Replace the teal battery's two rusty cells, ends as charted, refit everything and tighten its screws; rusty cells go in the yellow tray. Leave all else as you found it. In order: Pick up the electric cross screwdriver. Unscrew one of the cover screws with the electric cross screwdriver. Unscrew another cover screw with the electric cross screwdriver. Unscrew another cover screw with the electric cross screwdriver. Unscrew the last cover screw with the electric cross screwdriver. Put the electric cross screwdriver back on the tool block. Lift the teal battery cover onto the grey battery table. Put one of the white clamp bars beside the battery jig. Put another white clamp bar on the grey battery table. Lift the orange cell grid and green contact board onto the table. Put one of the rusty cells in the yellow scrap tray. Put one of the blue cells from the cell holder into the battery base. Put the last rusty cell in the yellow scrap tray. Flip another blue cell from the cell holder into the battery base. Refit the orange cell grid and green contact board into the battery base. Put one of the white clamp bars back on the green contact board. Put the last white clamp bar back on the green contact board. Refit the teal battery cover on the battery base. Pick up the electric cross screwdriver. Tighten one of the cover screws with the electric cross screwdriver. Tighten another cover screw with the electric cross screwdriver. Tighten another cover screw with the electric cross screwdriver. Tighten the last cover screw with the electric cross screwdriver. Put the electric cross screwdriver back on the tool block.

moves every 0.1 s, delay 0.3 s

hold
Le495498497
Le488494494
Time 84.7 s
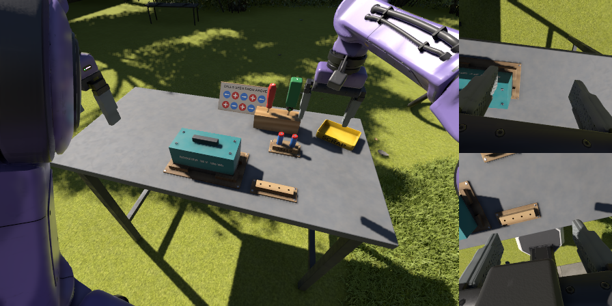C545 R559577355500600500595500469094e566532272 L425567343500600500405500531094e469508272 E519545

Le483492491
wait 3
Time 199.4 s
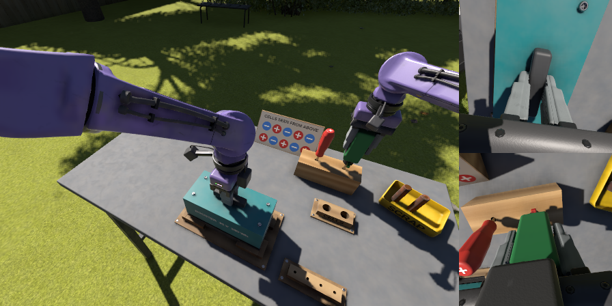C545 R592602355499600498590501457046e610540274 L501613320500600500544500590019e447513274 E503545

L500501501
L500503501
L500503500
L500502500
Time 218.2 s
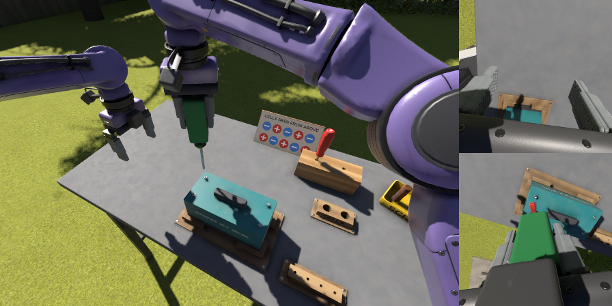C546 R483568337500600500600500506046e546527283 L436599352500600500545500589094e405525276 E503545

R500510500
hold
hold
hold
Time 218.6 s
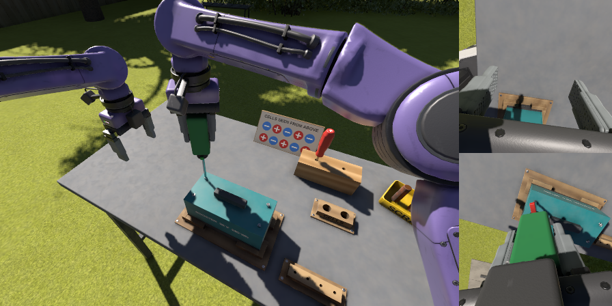C545 R484577337500600500600500506046e549528285 L436599352500600500545500589094e405525276 E503545

hold
R500508500
hold
R500509500
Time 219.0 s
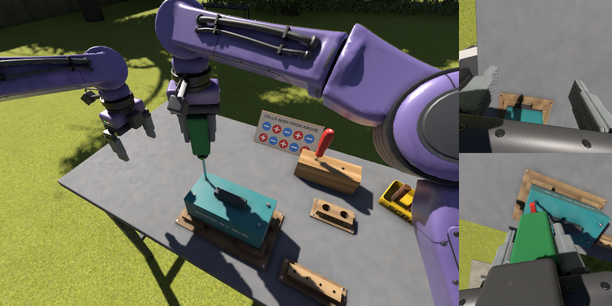C545 R484577337500600500600500506046e549528286 L436599352500600500545500589094e405525277 E503545

R499510501
hold
R499510501
hold
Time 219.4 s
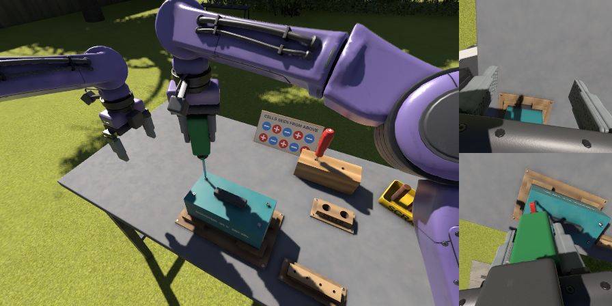C545 R484577337500600501600500506046e550528286 L436599352500600500545500589094e405525277 E503545

R500510501
hold
R500510501
hold
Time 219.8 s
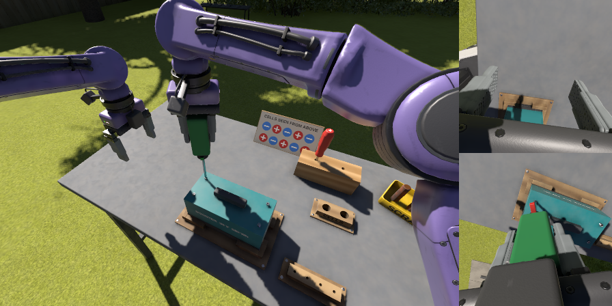C545 R483577338500600501600500506046e549528286 L436598352500600500545500589094e405525277 E503545

hold
R499510501
hold
hold
